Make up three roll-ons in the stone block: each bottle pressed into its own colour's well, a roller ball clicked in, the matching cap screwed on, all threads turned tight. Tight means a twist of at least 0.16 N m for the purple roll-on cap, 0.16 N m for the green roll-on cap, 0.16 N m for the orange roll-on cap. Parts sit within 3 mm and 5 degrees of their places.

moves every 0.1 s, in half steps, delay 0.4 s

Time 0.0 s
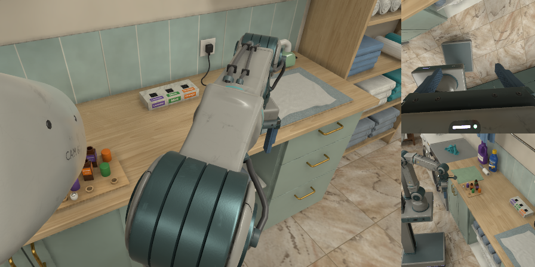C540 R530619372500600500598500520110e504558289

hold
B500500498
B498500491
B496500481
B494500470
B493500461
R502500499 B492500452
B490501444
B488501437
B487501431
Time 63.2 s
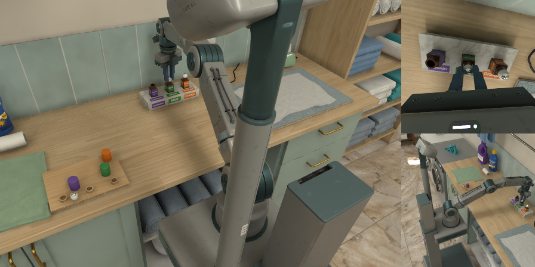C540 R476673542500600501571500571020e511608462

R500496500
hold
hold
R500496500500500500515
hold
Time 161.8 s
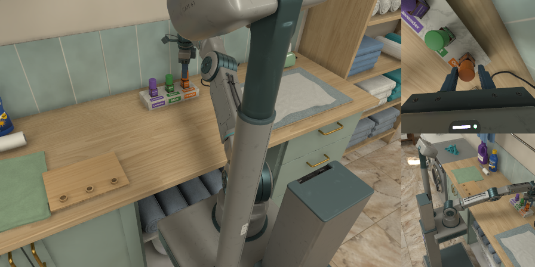C540 R492672552500600500486500599041e522619470

R498500501500378500500
R500500500500380500500
R500500500500406500500
R500500500500448500500
R500500500
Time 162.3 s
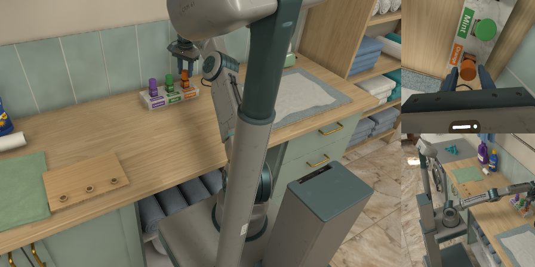C540 R492672552500600500407500537041e524620471

hold
R500500500500502500460
hold
R502500499
hold
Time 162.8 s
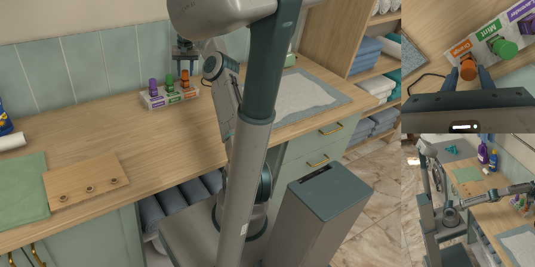C540 R492672552500600500400500494041e524620471

R502500499500524500500
R502500499500568500500
R502500499500606500500
R500500500500620500500
R500500500500622500500
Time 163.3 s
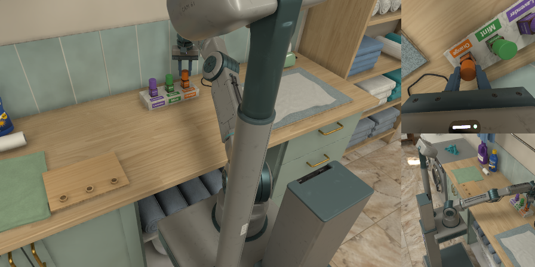C540 R492672552500600500400500500029e524620471

R498500501502620499500
R498500501502620499500e502496499
R499500503502620499500
R499500503501622502500
R499500503503622501500
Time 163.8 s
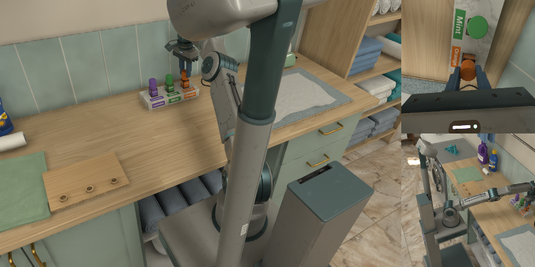C540 R493672552500600499444501583029e523619470

R499500504503620501500
R499500504502620499500
R498500505502620499500
R498500505502622499500
R498500507502622499500
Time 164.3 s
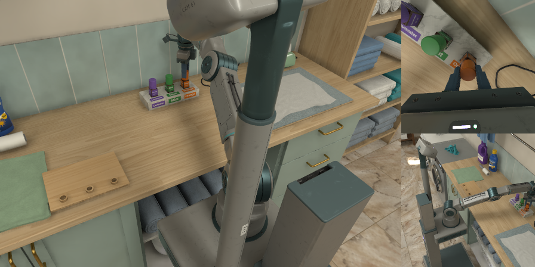C540 R493672552500600499543501590029e522618470

R500500506502620499500
R500500506502620499500
R500500506502620499500
R500500506502622499500
R500500506502622499500
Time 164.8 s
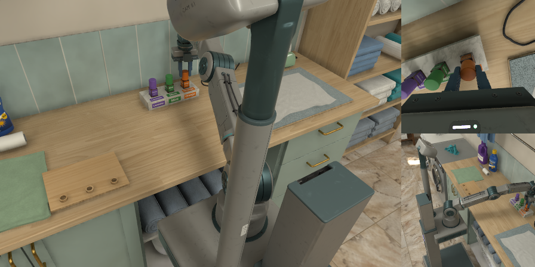C540 R492672552500600499598500519029e520618469

R502498506502622499500
R502498506502620499500
R502498506502620499500
R504498505502620499500
R503498503502620499500
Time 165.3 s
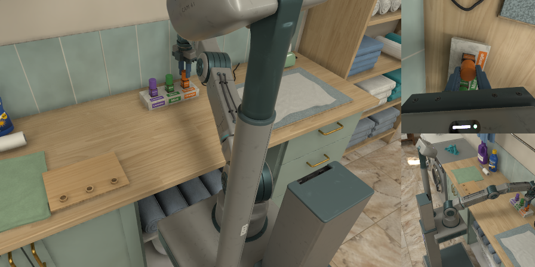C540 R492672552499600499557500418029e518617468

R503498503502622499500
R503498503500622500500
R503498501500622500500
R503498501500596500500
R503498501500550500500
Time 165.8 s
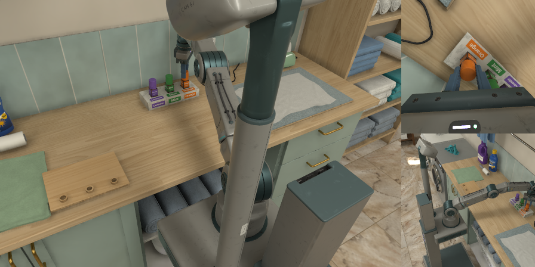C540 R492673552499600500458500409029e516616468

hold
R503498501500502500500
hold
hold
R503498501500498500512
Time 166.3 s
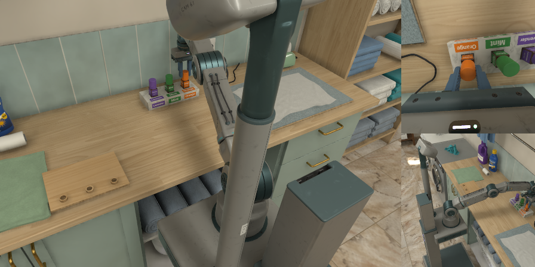C540 R492673552499600500412499452029e515617467

hold
hold
R499500498500500500500
R499500498500494500500
R500500500500458500500
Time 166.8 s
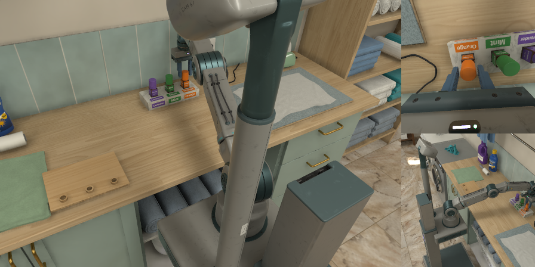C540 R493672553500600500412500452041e515617468

R501500502500418500500
R501500502500394500500
R500500500500390500500
R499500498500390500500e512502504
R499500498500390500500
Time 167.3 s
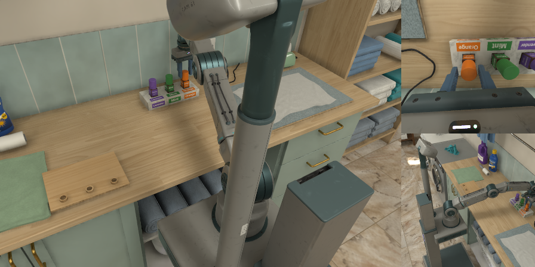C540 R493672553500600500422500438041e515617467

R500498500500390500500
R500500500500390500500
R500502500499390498500
R502500499499390498500
R500498500500390500500
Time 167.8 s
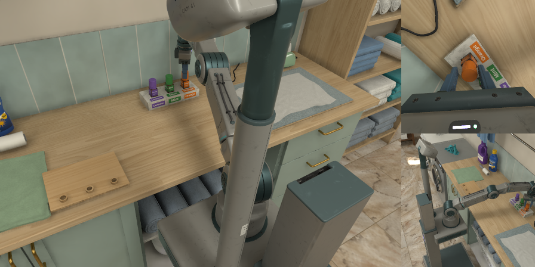C540 R492672553499600500515500401041e517617468

R500500500500396500500
R500500500500432500500
R499500498500472500500
R500500500
R500500500500500500460
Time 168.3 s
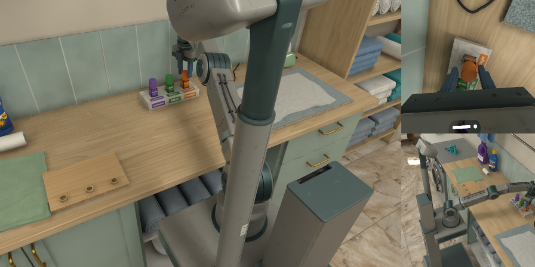C540 R492672553500600500589500454041e519618469

hold
hold
hold
R500500500500506500500
R500500500500542500500
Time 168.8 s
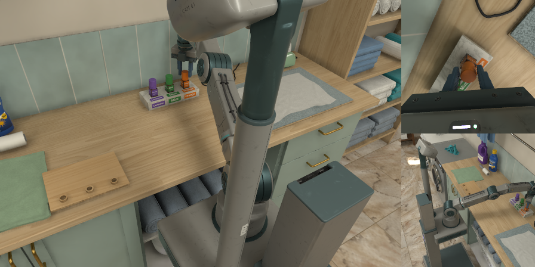C540 R492673553500600500594500465030e519618469

R500500500500580500500
R498500501500602500500
R498500501500606500500
R498500501500608500500
R496500501500608500500
R497500503501608502500
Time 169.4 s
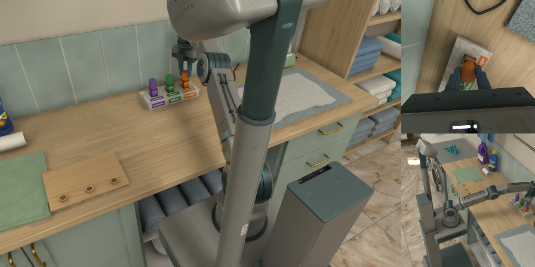C540 R493673552500600500576500435030e518618469

R497500503501606502500
R495500504500606500500
R496500506502600499500
R496500506503568501500
R498500505503530501500
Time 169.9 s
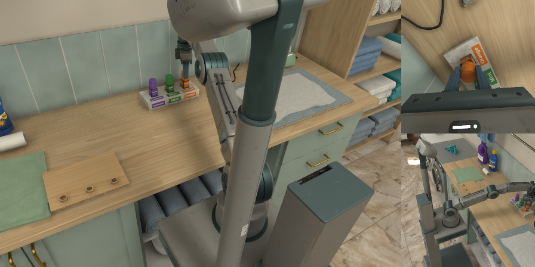C540 R493673552500600500493499400030e516617468

hold
hold
R498498505503502501516
hold
R499500503
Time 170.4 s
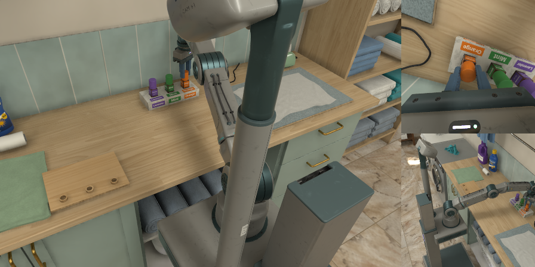C540 R493673552500600499441499419029e515618468

R500500500500500500500
R500498500
R501484502
R500466500503498501515
R501448497505498502500
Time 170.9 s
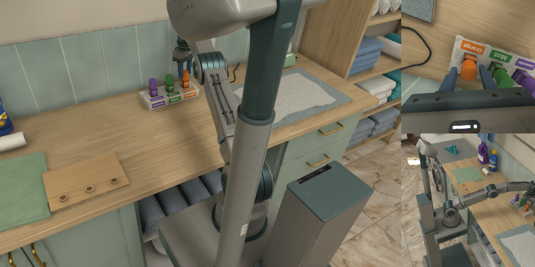C540 R492673553500600500440500420045e515617468

R502438493505494502500
R505438483500486500500
R508444474495478498500e510468486
R509460467495476498500e513450478
R509476467497476499500e515442471
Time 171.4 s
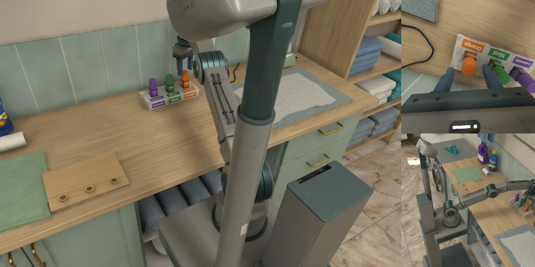C540 R492667553499600501441501419060e516616467

R507490478499484498500
hold
hold
hold
hold
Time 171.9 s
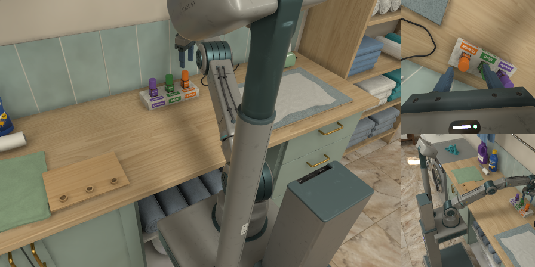C540 R494655546500600500457500410060e519603461

hold
hold
hold
hold
hold
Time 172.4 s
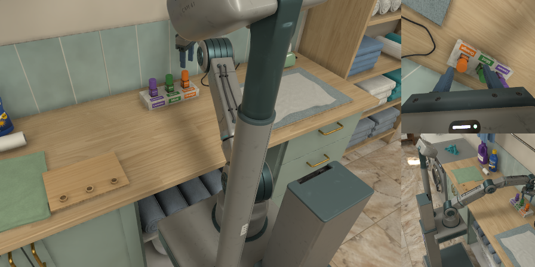C540 R494655545500600500458500409060e518603461

hold
hold
hold
hold
hold
